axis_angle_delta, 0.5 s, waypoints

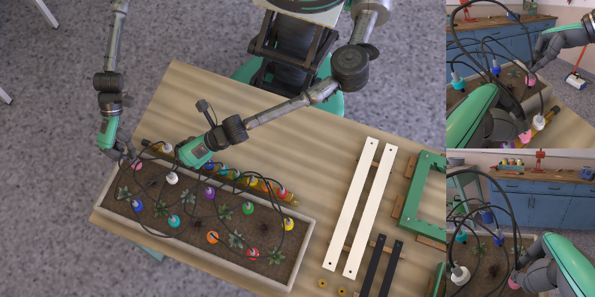R 741 -237 147, 14 53 -84, 97 -25 0, 0, tips 16 37 125, 17 52 126, 7 44 68, -10 41 61, -22 41 55. L 653 -128 118, -21 -57 -80, -94 34 0, 0, tips 17 -39 125, 16 -55 126, 7 -45 65, -10 -42 58, -22 -41 53. Base. Camera 1035 269 1413, -31 -20 -93, -39 92 -7

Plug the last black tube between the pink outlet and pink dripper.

right position: 0.0 0.0 -0.1; rotation: -0.33 0.94 0.00 0.1; gripper: 0.6; thumb: -0.1 -0.5 0.0; index: -0.1 1.0 0.0; middle: 0.0 0.0 0.6; ring: 0.0 0.1 0.4; little: 0.0 0.0 0.3
left position: 0.0 0.0 -0.1; thumb: -0.1 -0.9 -0.3; index: 0.2 1.2 -0.4; middle: 0.0 0.1 0.0; ring: 0.0 0.0 0.0; little: 0.0 0.0 0.0
base: 0.0 0.0 0.0
